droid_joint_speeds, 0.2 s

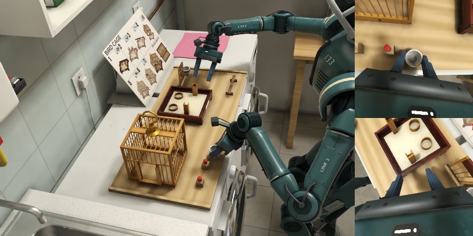R joints 73 37 -68 75 -84 70 -40, 595 -136 946, 18 55 -82, 95 -32 0, 60. L joints 23 50 -30 129 -143 84 40, 454 229 893, 57 -10 -82, -16 -99 1, 41. Torso joints 375. Base. Camera 220 1127 1852, 29 -70 -65, -95 -30 -9

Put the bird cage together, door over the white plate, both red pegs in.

[0.01, 0.05, 0.00, -0.01, -0.04, -0.04, 0.12, 0.46, 0.13, 0.00, 0.05, 0.06, 0.12, 0.15, 0.01, 0.66, 0.000, 0.000, 0.000, 0.00]
